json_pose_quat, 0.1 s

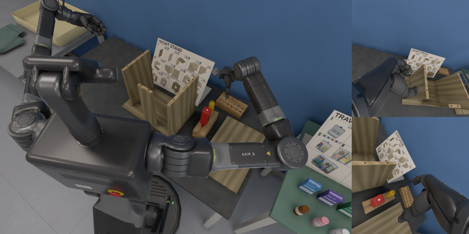R 442 -372 380, -1 0 -100, 97 24 -1, 96, tips 15 -12 123, 23 106 124, 6 107 125, -10 40 66, -21 39 60. L 620 266 466, -29 -76 -58, -95 17 25, 44, tips 15 -17 124, 21 -77 126, 4 -76 125, -13 -77 122, -28 -79 109. Base. Camera -215 -260 1050, 56 9 -83, 17 -99 0
{"right": {"position": [0.442, -0.372, 0.380], "rotation": [0.004, -0.618, -0.786, 0.002], "gripper": 0.096, "thumb": [0.015, -0.012, 0.123], "index": [0.023, 0.106, 0.124], "middle": [0.006, 0.107, 0.125], "ring": [-0.010, 0.040, 0.066], "little": [-0.021, 0.039, 0.060]}, "left": {"position": [0.620, 0.266, 0.466], "rotation": [0.411, 0.615, -0.644, 0.197], "gripper": 0.044, "thumb": [0.015, -0.017, 0.124], "index": [0.021, -0.077, 0.126], "middle": [0.004, -0.076, 0.125], "ring": [-0.013, -0.077, 0.122], "little": [-0.028, -0.079, 0.109]}, "base": [0.000, 0.000, 0.000]}

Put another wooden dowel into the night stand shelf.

{"right": {"position": [0.442, -0.371, 0.381], "rotation": [0.003, -0.618, -0.786, 0.002], "thumb": [0.015, -0.013, 0.123], "middle": [0.007, 0.107, 0.125]}, "left": {"position": [0.620, 0.267, 0.466], "rotation": [0.412, 0.614, -0.644, 0.198], "index": [0.022, -0.076, 0.125], "middle": [0.004, -0.077, 0.125], "ring": [-0.013, -0.078, 0.122]}, "base": [0.006, -0.010, 0.053]}
